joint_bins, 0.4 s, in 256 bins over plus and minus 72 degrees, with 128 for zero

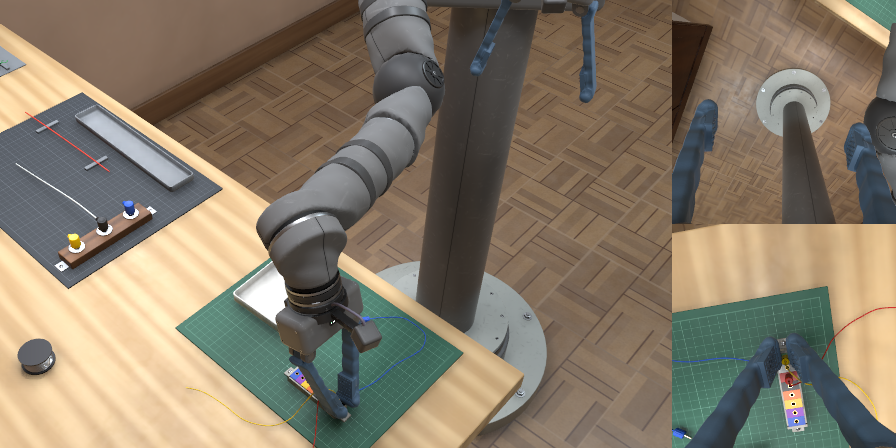R joints 59 -16 47 56 113 111 70, 720 -237 29, 21 20 -96, 76 -65 3, 6. L joints 105 17 -82 105 -114 121 -152, 415 -12 313, 0 0 -100, -35 -94 0, 124. Camera 1276 -225 879, -72 -3 -70, -5 100 1

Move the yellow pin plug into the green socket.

128 128 127 129 127 131 127 43 128 128 128 128 128 128 128 255
